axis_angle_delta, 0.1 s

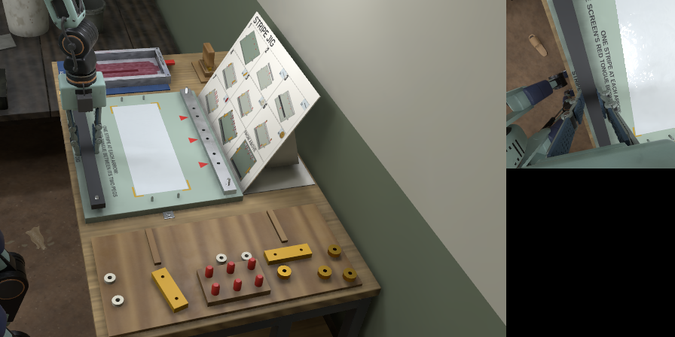R 320 134 53, 0 0 -100, 100 1 0, 29. Base. Camera 241 -1023 943, 32 71 -63, 94 -32 12

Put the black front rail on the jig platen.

position: 0.0 0.0 -0.5; rotation: 0.94 0.28 0.22 0.1; gripper: 0.1
